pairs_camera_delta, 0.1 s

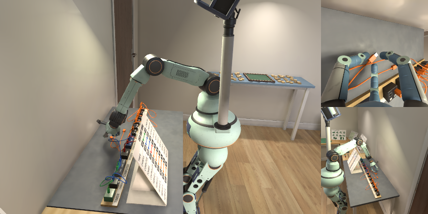R -325 170 1531, -34 45 82, 63 -54 56, 28, tips 0 -22 147, 20 11 147, -19 11 147. Base. Camera 843, 4 -91 -41

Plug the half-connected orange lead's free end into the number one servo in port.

position x=+2 y=+1 z=+7 rotation rx=+0.0 ry=-0.5 rz=-0.2 thumb thumb_x=+0 thumb_y=-1 thumb_z=+0 middle middle_x=+0 middle_y=+0 middle_z=+0 | base forward=+0 left=+0 turn_left=+0.0
